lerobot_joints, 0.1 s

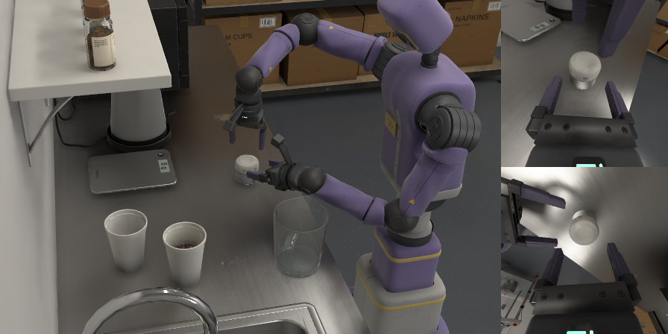R joints 111 41 -122 88 -75 71 164, 404 -184 117, 0 0 -100, 84 -54 0, 68. L joints 18 1 -38 93 -135 39 -35, 376 -133 63, 46 -83 -31, -87 -49 0, 68. Torso joints 442. Camera 780 1333 1106, -20 -80 -56, -97 23 2
{"right_j1.pos": 110.9, "right_j2.pos": 41.0, "right_j3.pos": -121.6, "right_j4.pos": 88.2, "right_j5.pos": -75.4, "right_j6.pos": 71.2, "right_j7.pos": 164.0, "right_grip.pos": 100, "left_j1.pos": 18.0, "left_j2.pos": 1.3, "left_j3.pos": -37.7, "left_j4.pos": 93.5, "left_j5.pos": -135.2, "left_j6.pos": 38.8, "left_j7.pos": -35.0, "left_grip.pos": 100, "t1.pos": 442.4}

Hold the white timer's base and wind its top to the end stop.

{"right_j1.pos": 115.7, "right_j2.pos": 40.7, "right_j3.pos": -121.9, "right_j4.pos": 87.8, "right_j5.pos": -71.8, "right_j6.pos": 74.7, "right_j7.pos": 162.8, "right_grip.pos": 100, "left_j1.pos": 16.5, "left_j2.pos": 4.1, "left_j3.pos": -35.2, "left_j4.pos": 105.3, "left_j5.pos": -138.1, "left_j6.pos": 46.8, "left_j7.pos": -28.5, "left_grip.pos": 100, "t1.pos": 443.2}
